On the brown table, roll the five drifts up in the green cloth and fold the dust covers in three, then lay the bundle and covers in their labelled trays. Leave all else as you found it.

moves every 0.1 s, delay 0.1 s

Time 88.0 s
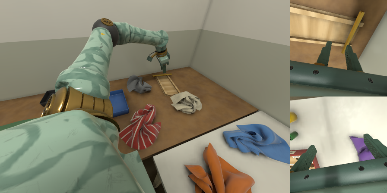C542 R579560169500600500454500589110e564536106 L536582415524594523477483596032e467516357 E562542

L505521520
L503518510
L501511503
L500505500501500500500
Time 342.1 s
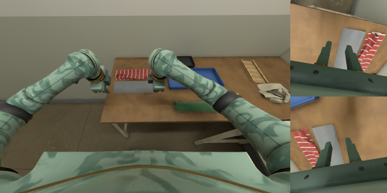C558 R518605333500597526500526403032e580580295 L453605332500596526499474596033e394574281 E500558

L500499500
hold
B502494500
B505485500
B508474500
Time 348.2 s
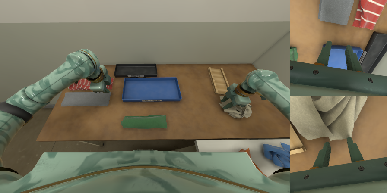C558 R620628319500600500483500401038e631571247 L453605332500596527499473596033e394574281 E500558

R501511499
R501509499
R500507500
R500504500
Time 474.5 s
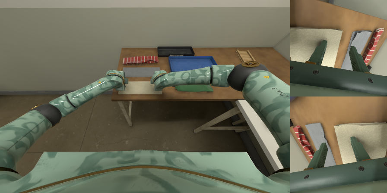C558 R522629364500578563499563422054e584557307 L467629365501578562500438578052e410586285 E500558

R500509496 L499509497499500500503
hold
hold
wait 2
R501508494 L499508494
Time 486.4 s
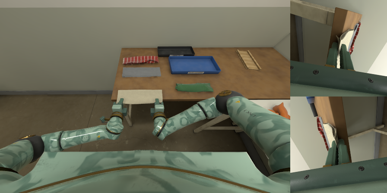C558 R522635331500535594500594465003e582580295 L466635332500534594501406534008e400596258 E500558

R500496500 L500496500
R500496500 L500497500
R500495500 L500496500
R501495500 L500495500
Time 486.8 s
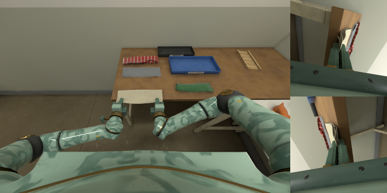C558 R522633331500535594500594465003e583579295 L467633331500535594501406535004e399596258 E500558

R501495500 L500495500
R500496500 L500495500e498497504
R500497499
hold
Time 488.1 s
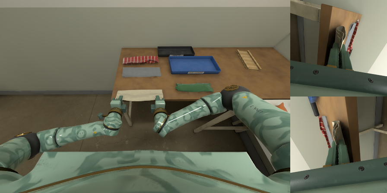C558 R522627332500539592500592461003e585574298 L467627333500539592501408539004e398594260 E500558

R500481508493501500500 L501481507493500500500
R500480508493501500500 L500481507494500500500
R501479508493500500500e506478508 L500479508494500499500
R501478509493500500500e506475509 L501477508493499500500
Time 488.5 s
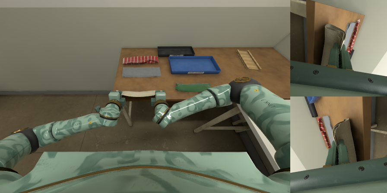C558 R522618336501549587500587451003e588567301 L466619336500549587501413549004e397592264 E500558

R500477510492501500500e506476507 L501476509492499500500
R501477510492501500500e506476506 L501477510492500500500
R504477512492500500500 L503477511492500500500
R507479514492500500500 L507479513492500500500
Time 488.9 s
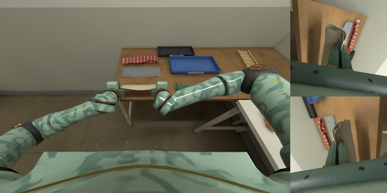C558 R522608340501558581500581442003e590556304 L467609340500558581500419558003e400590270 E500558

R514480518494500501500 L514481518494500500500e521495525
R521483522496500501500 L521483521496500500500
R526487524496500500500 L525486523497500500500
R528490524497500500500 L528489524497500500500
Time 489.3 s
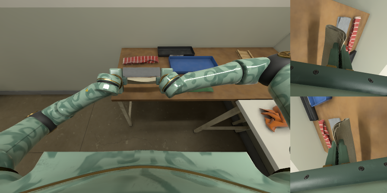C558 R528600348500566575500575434003e598546303 L473600348500566575500425566003e409589280 E500558

R528491524497500500500 L528491525497500500500
R529492524497500500500 L528492524498500500500
R526492522498501500500 L525492521498500499500
R522493518498501500500 L521493518
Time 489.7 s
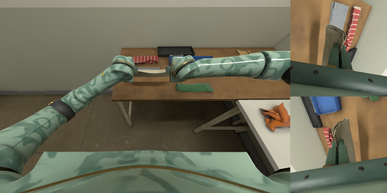C558 R540596359500569572500572431003e607541298 L485596359500569572500428569003e424586291 E500558

R515495513 L515495513499500500500
R509497507499500500500 L509497507
R504498502 L504499503
hold
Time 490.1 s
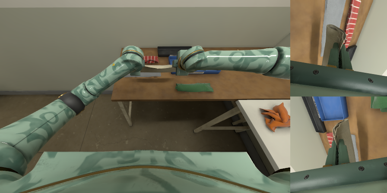C558 R547594365500571571499571429003e610539296 L492594365500571571500429571003e432582295 E500558

hold
R500500500
hold
hold
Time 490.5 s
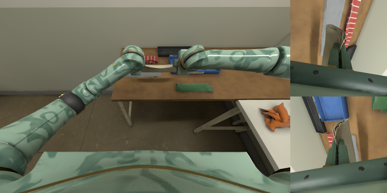C558 R548594365500571571499571429003e611539296 L493594365500571571500429571003e432582295 E500558

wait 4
B501499500
B503496500
B506492500
B509488500
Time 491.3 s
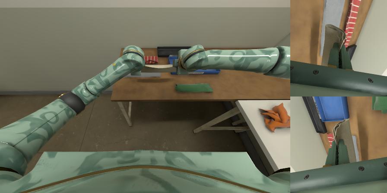C558 R548594365500571571499571429003e611539296 L493594365500571571500429571003e432582295 E500558

R501500500 B511485500
B513482500
B516479500
B518476500
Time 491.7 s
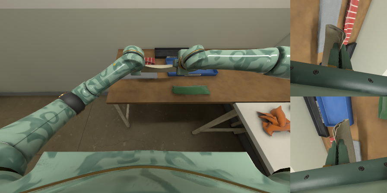C558 R548594365500571571499571429003e610539295 L493594365500571571500429571003e431582295 E500558

B519474500
B521472500
B523471500
B524469500
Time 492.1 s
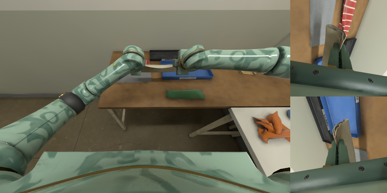C558 R548594365500571571499571429003e609539295 L493594366500571571500429571003e431582294 E500558

B524468500
L500499499 B524467500
B525466500
B525466500
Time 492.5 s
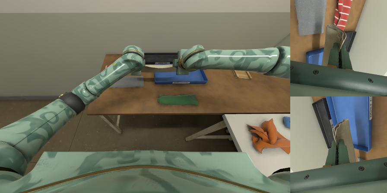C558 R548594365500571571499571429003e609539294 L492594365500571571500429571003e430582294 E500558

B525467500
B524468500
B523469500
B522471500
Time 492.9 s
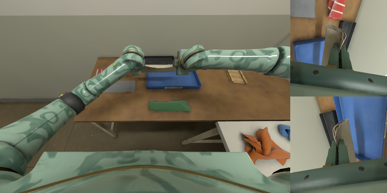C558 R548594365500571571499571429003e609539294 L492594365500571571500429571003e430582294 E500558

B521473500
B519475500
B517477500
B515480500
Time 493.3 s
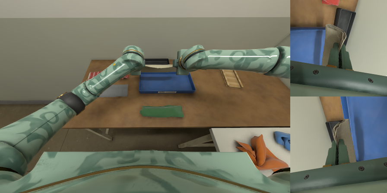C558 R548594365500571571499571429003e609539294 L492594365500571571500429571003e431582294 E500558

B512483500
B510486500
B508490500
B505494500
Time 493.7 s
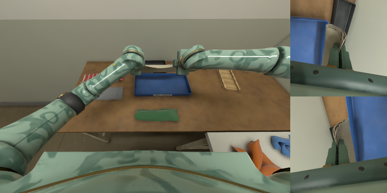C558 R548594365500571571499571429003e610539295 L492594365500571571500429571003e431582295 E500558

B502497500
hold
hold
hold
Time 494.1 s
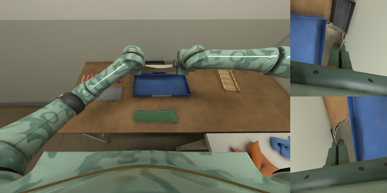C558 R548594365500571571499571429003e611539296 L492594365500571571500429571003e432582296 E500558

hold
hold
hold
hold
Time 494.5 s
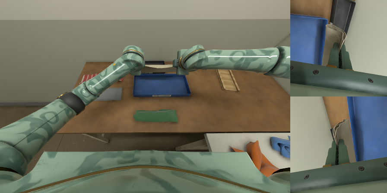C558 R548594365500571571499571429003e611539296 L492594365500571571500429571003e432582295 E500558

hold
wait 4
R502501501 L502501501
R505504502 L505504502
R510509504 L509508504
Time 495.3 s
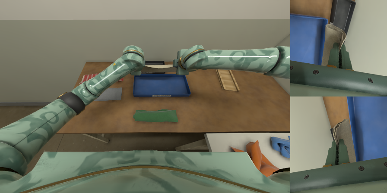C558 R548594366500571571499571429003e611539296 L493594366500571571500429571003e432582296 E500558

R514512507501500500500 L513512507501500500500
R517515509 L517515509
R519518509 L519518510501500500500
R515519507501500500500 L515519508
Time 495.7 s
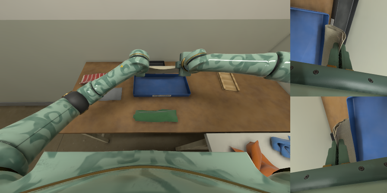C558 R554599369500570571499571430003e613542294 L498600369500570571500429570003e437582296 E500558

R510519505502500500500 L509519505502501500500
R504518503 L504519502
R501517500502500500500 L501518500502500499500
R500517499502500500500 L500517499
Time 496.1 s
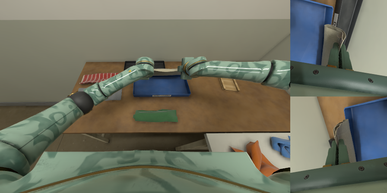C558 R558608372500569573499573431003e614547292 L503608372500568573501427568003e440583296 E500558

R499516498 L499516498501500500500
R499512496501500500500 L499513496
R500508493 L500509493
R500506491 L500506491
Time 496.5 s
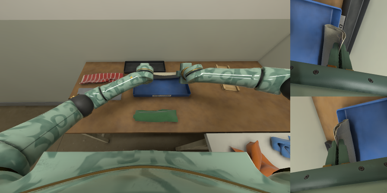C558 R558615371500567574499574433003e613551292 L503615371500567574500426567003e440585294 E500558

R500506489 L500505490
R500506489 L500506489
R500506489e502500498 L500506489
R500507489499500500500 L500507490
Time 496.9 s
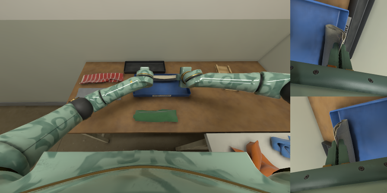C558 R558618367500567574499574433003e614553290 L503618367500567574500426567003e439588292 E500558

R500507490498500500500 L500508490498500500500
R500507491498500500500 L499507491
R500506493498500499500 L499506493498500500500
R500504495498500499500 L500504495
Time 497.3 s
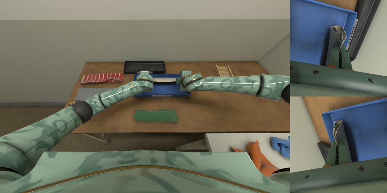C558 R558621362500568573499573432003e615554289 L503622363500568573500427568003e438590290 E500558

R500503497 L500502497499500500500
R500501498 L500501498
hold
hold
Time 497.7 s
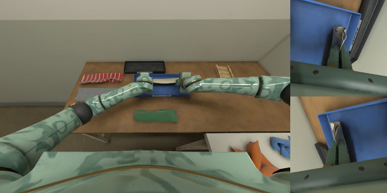C558 R558623361501570572500572430003e615554289 L503623361500569572500428569003e438591289 E500558

hold
R500500499 L500499498
R500500497 L500500497e498499501
R500500494 L500500495
R500501492 L500500492
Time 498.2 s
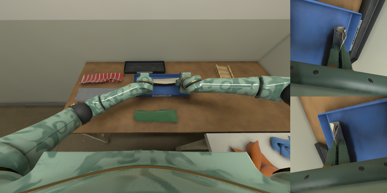C558 R558623361501569572500572431003e615555289 L503623361500569572500428569003e437590289 E500558

R500502491500499501500 L500502490
R500503490499499501500 L500503490499500500500
R500506490498500500500 L500506490498500500500
R500508492497501500500 L500509492497500500500
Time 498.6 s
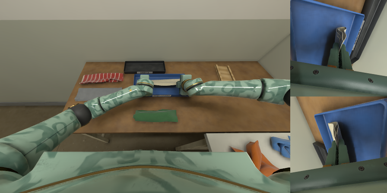C558 R558624357499570572500572430003e617555287 L503624357500570572500428570003e437592287 E500558

R500509494497500500500 L500509494497500500500
R500509495497500500500 L500509495497500500500
R500508496497500500500 L500508496497500500500
R500506497 L500506497
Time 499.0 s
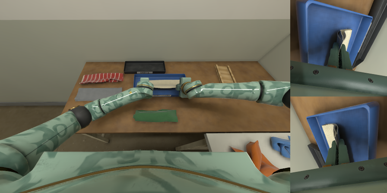C558 R558628354500573569500569427003e616557287 L503628354500573569500431573003e437593286 E500558

R500504498499500500500 L500504498498500500500
R500503499499500500500 L500503499
hold
hold
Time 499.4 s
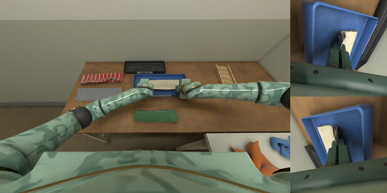C558 R558630353500574567500567426003e616557287 L503631353500575567500433575003e437594286 E500558

hold
hold
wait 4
R500499499500500500510 L499499499500499500510
R501498498500500500506 L499499498500499500506
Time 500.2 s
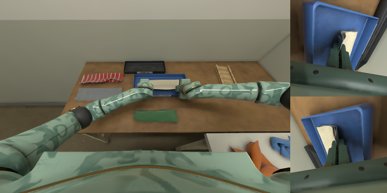C558 R558630353500574567500567426003e616557287 L503631354500574567500433574003e437594286 E500558

R501498498500500499510 L499498498
R503497497 L497497496
R506495495 L494496495501500500504
R508494493 L492494493
